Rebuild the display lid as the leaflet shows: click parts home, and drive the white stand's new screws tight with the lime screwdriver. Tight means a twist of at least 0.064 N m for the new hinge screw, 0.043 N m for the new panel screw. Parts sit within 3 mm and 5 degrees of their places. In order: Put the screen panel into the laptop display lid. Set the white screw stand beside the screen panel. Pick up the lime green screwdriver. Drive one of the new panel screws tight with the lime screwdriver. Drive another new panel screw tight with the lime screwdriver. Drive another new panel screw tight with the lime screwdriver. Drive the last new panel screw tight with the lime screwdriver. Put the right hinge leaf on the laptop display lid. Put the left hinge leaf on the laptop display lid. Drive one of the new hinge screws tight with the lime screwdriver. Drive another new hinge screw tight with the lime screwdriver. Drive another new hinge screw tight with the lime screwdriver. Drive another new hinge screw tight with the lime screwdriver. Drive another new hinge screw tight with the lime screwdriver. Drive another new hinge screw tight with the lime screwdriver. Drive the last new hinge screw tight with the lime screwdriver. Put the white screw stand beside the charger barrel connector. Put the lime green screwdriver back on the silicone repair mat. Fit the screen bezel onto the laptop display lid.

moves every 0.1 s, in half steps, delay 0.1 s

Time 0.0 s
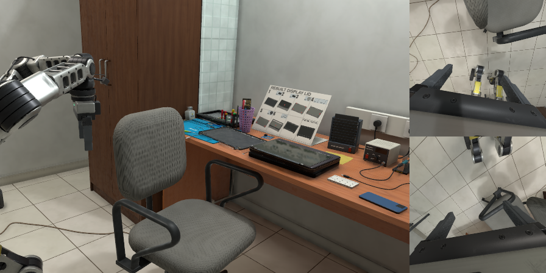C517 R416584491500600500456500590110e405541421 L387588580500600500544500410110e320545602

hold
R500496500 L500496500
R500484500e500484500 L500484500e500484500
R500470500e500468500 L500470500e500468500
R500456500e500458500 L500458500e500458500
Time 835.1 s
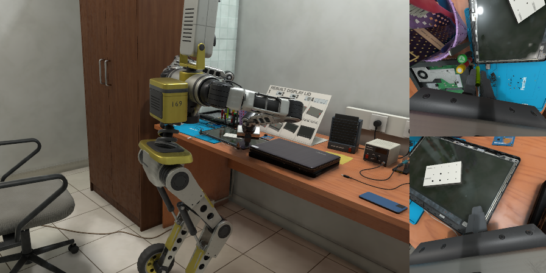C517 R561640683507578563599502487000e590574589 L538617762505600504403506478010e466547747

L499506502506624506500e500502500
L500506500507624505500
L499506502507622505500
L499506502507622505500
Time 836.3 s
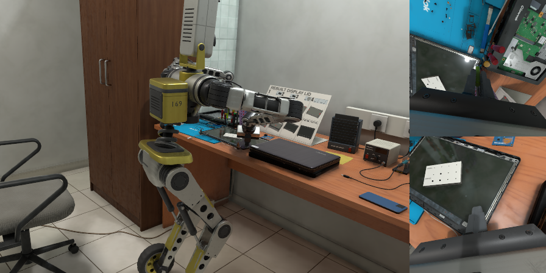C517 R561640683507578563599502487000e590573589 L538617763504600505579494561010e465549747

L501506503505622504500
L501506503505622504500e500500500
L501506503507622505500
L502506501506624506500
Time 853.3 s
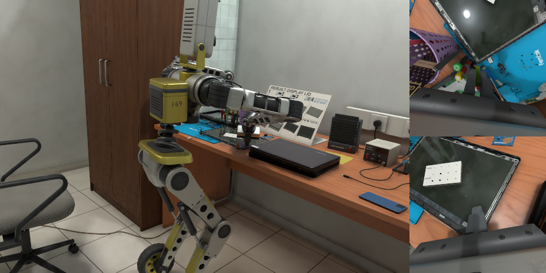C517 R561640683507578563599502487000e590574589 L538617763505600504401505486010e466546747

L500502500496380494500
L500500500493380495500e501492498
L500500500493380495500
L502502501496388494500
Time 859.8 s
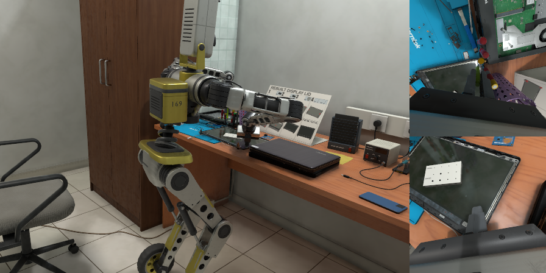C517 R561640683507578563599502487000e590574589 L538617763504600505599495510010e465550747

L500506500504622506500
L502506501506622506500
L502506501506624506500
L502506501504614506500
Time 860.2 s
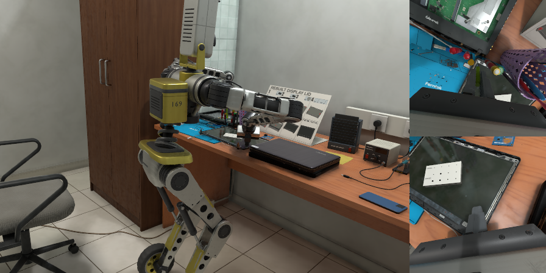C517 R561640683507578563599502487000e590574589 L538617763505600505561501421010e466550747

L502506501503572503500
L500506500502528501500
hold
hold
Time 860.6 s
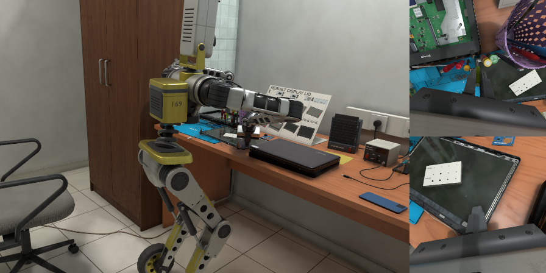C517 R561640683507578563599502487000e590574589 L538617763505600505533503406010e465551748

hold
L502500501500504500500
L499496502500498500500
L499494502497456497500e498492499
L500496500495408496500
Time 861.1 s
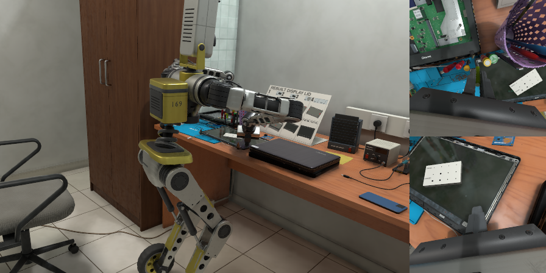C517 R561640683507578563599502487000e590574589 L538617763505600505537503407010e465550747

L500500500495386496500
L500502500496382494500e500498500
L499500502494382494500
L500500500494382494500
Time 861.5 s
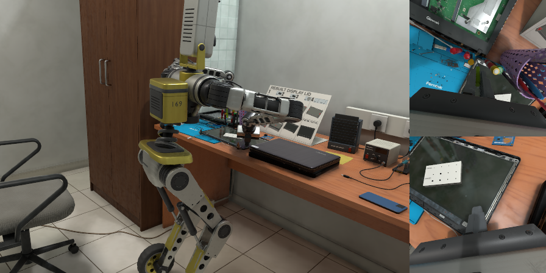C517 R561640683507578563599502487000e590573589 L538617763505600505594497465010e465550747

L498500499494382494500e498492499
L498500499496382494500
L500500500494382494500
L500502500493382495500
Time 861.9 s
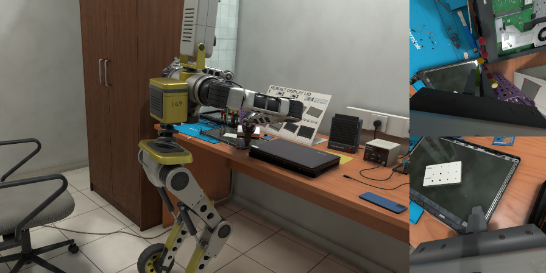C517 R561640683507578563599502487000e590573589 L538616763505600505586493550010e465549747

L500500500493382495500
L501500498496382494500e503492499
L501502498496380494500
L500502500496388494500
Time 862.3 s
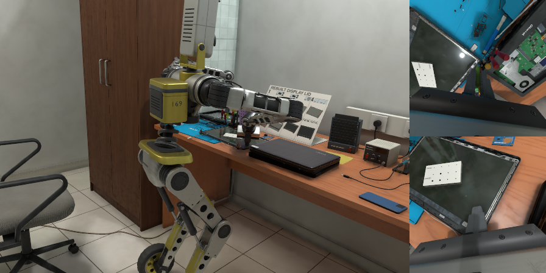C517 R561640683507578563599502487000e590574589 L537617763505600505515494599010e465548747

L500506500497430497500
L500508500
L500506500
L500506500500508500500
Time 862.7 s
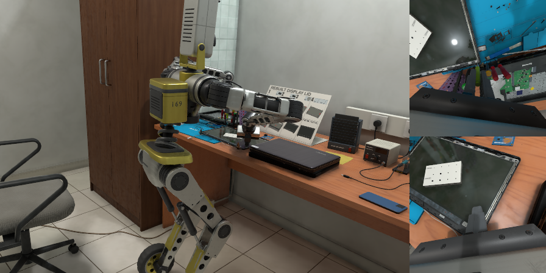C517 R561640683507578563599502487000e590574589 L537617763505600505473496596010e465548747

L499506502501548503500
L499506502502594505500e500500500
L499506502504616506500
L499506502506620506500
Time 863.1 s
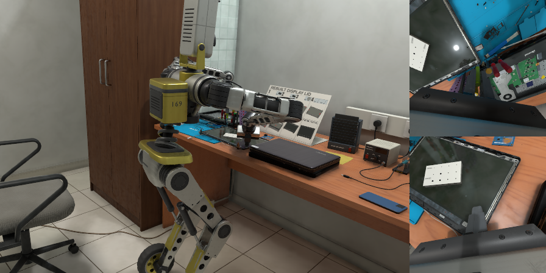C517 R561640683507578563599502487000e590573589 L537617763505600505518494598010e465548747

L501506503504620506500
L501506503504622506500
L502506501505622504500e500500500
L500506500507622505500
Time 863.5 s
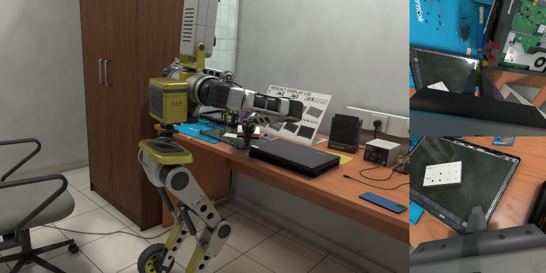C517 R561640683507578563599502487000e590573589 L538617763505600505588494548010e465549747

L502506501506620506500
L501506503506620506500
L501506503504622506500
L500506500504622506500e500502500
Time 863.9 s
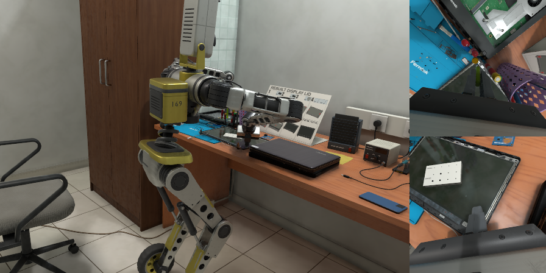C517 R561640683507578563599502487000e590574589 L538617763505600505593497463010e465550747

L500506500507622505500
L500506500507614505500
L500506500503574503500
hold
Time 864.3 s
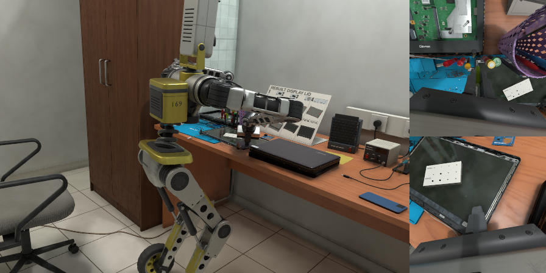C517 R561640683507578563599502487000e590574589 L538617763505600505536503407010e465551747

hold
hold
L500498500500492500500
L502492501500482500500
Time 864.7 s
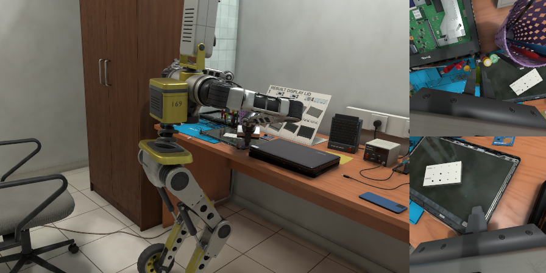C517 R561640683507578563599502487000e590574589 L538617763505600505533503406010e465551748

L502492501500486500500
hold
L500498500
hold
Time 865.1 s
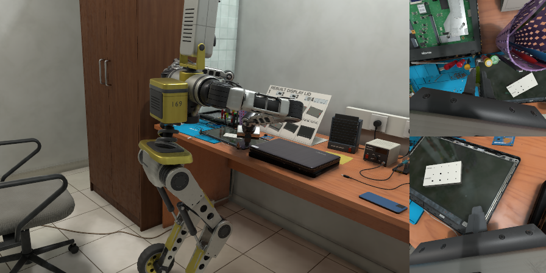C517 R561640683507578563599502487000e590574589 L538616763505600505540503408010e465550747

hold
hold
L501502503497510503500
L503504503495510507500
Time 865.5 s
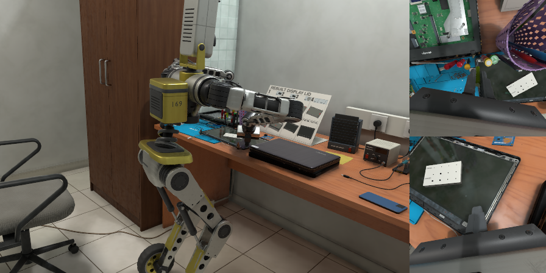C517 R561640683507578563599502487000e590574589 L538616763504600504537502407010e466550747

L504504501496468505500e516492497
L502502501498418499500
L499500502499392497500
L499500502499388497500
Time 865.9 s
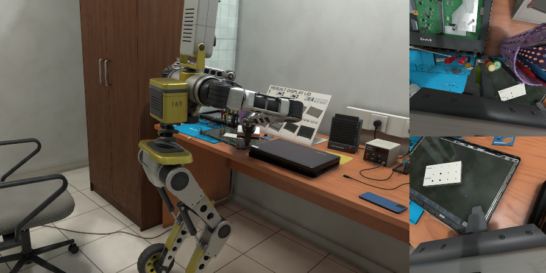C517 R561640683507578563599502487000e590574589 L538617763502600503576501435010e468549747

L500500500499388497500e498496499
L500500500498388495500
L500502500498388495500e496492499
L498502499497386497500
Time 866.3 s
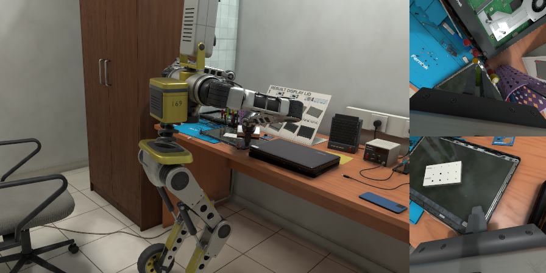C517 R561640683507578563599502487000e590573589 L538617763502600503599498513010e468549747

L498500499499386497500
L498500499499388497500
L500500500499388497500e503492499
L500500500497386497500
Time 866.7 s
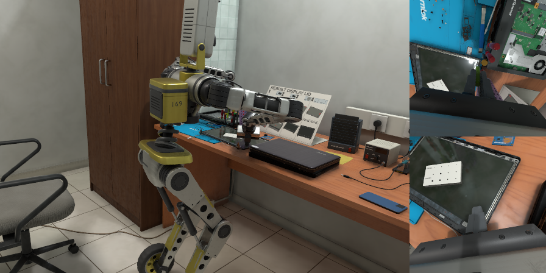C517 R561640683507578563599502487000e590573589 L538617763501600503547497588010e468548747

L500500500497386497500
L500504500499396497500
L501506498501434498500
L501508498
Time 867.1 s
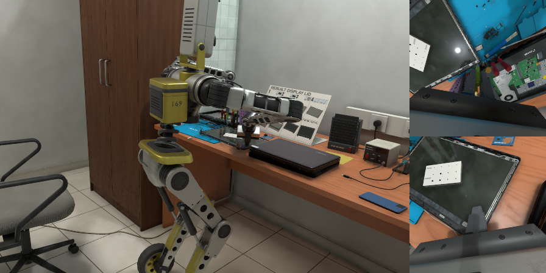C517 R561640683507578563599502487000e590573589 L538617763502600503489497599010e468547747

L500506500500496500500
L499506502500508500500
L499506502499550502500e504498499
L499506502501596503500
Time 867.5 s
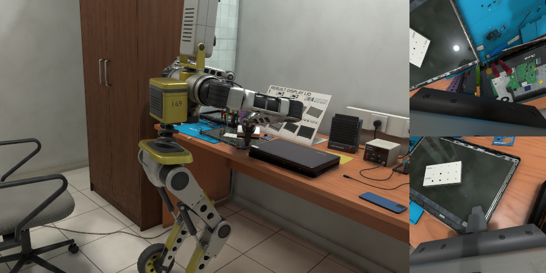C517 R561640683507578563599502487000e590573589 L538617763502600503502497600010e468547747

L499506502503618503500
L499506502502622505500
L499506502502622505500
L499506502501614504500e500502500
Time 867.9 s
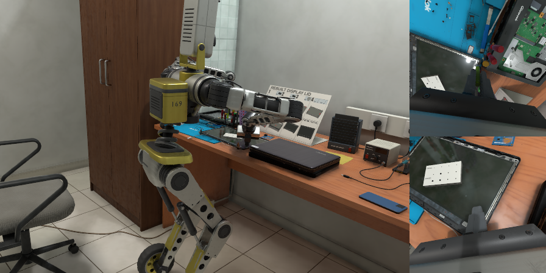C517 R561640683507578563599502487000e590574589 L538617763502600503578496562010e468549747

L499506502501574503500
hold
hold
hold
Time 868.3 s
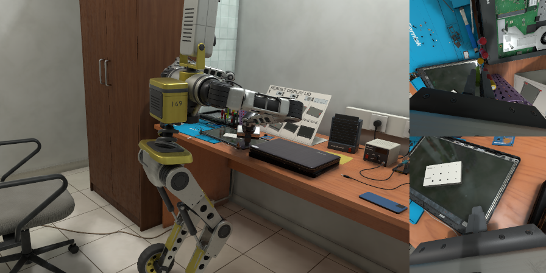C517 R561640683507578563599502487000e590573589 L538617763502600503594497535010e468549747

L499506502499546502500
L499506502501584503500
L500506500501564503500
hold
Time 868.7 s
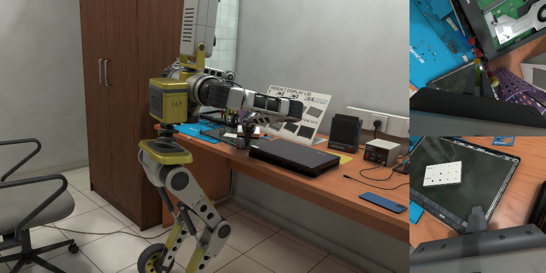C517 R561640683507578563599502487000e590573589 L538617763502600503600498497010e468549747

L500506500499506502500
hold
hold
L499506502501546503500
